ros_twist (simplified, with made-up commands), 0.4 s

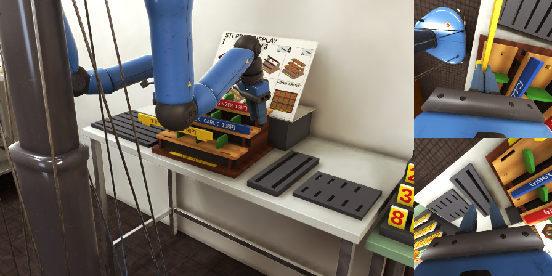R 425 -293 212, 20 -12 -97, 51 86 0, 31. L 435 56 129, 0 1 -100, 100 -9 0, 7. Base. Camera -678 -716 636, 81 44 -39, 48 -88 0

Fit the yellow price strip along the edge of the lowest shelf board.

right_twist: {linear: {x: 0.000, y: 0.000, z: 0.000}, angular: {x: 0.00, y: 0.00, z: 0.00}}
right_gripper: {position: 0.031}
left_twist: {linear: {x: -0.014, y: -0.179, z: -0.005}, angular: {x: 0.00, y: 0.00, z: 0.00}}
left_gripper: {position: 0.000}
cmd_vel: {linear: {x: 0.000, y: 0.000}, angular: {z: 0.000}}
